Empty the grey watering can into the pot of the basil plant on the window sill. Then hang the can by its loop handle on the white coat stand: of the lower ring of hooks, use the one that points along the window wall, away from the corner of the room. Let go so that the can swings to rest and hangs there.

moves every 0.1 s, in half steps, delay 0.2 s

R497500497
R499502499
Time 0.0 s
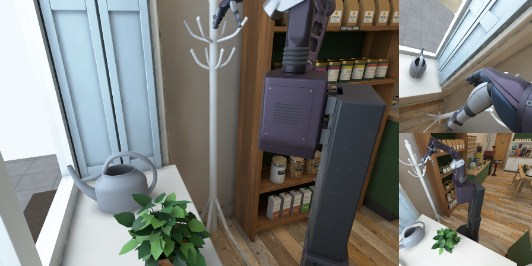C522 R525488494499600500411499546081t513490603i518589604m503590605r489590602l476588586e605476485

R499506504494502503500
R499516516483504506500e511514517
R497528525470506513500e520524525
R497540534459508519500e528536537
R496552538448510521500e531550548
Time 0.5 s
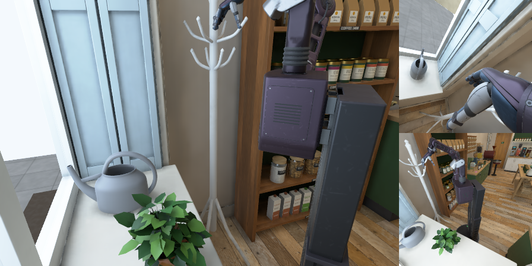C522 R525490496496600492412500547081t513490603i518589604m503590605r489590602l476588586e607479488

R493564541436514524500e533562555
R486572540425516527500e531574559
R479580535415518529500e527586564
R469586528407520526500e520594565
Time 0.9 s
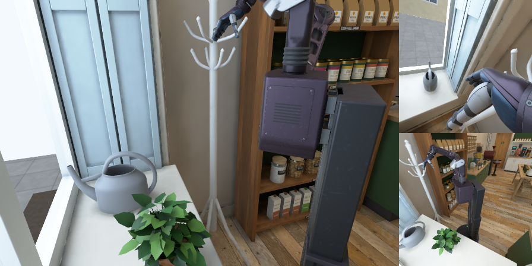C522 R524499502482590461415505552081t513490603i518589604m503590605r489590602l476588586e612487496

R461590523403522522500e512602565
R452596512397522516500e502610564
R446600500395522509500
R439604488395520501500
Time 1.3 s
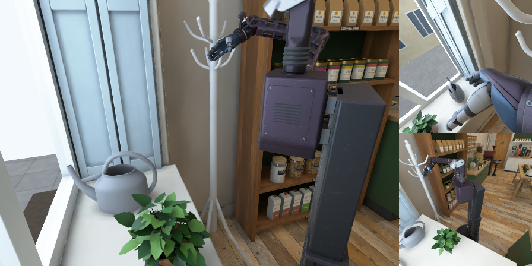C522 R517517508458536417420529553081t513490603i518589604m503590605r489590602l476588586e616512512

R438604475400518493500e469604543
R436604462405514485500e461598537
R440602449414510476500e456588530
R449596441426508472500e456576521
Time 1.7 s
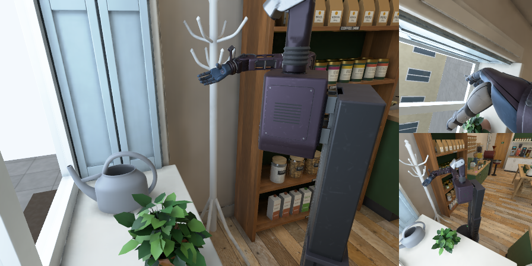C522 R504536505447473420426561529081t513490603i518589604m503590605r489590602l476588586e610533521

R459586437438504472500e459564516
R467572439450502473500e463550511
R474558444462500476500e466536509
R484542456474498480500
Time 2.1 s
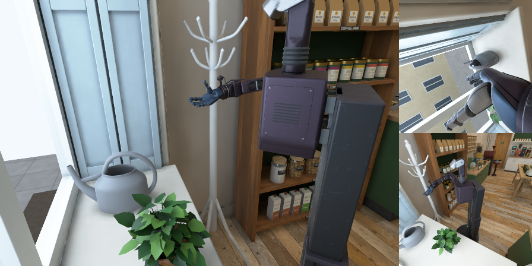C522 R495553496437450440438579498081t513490603i518589604m503590605r489590602l476588586e603545525

R493524473484498487500
R497512486
hold
hold
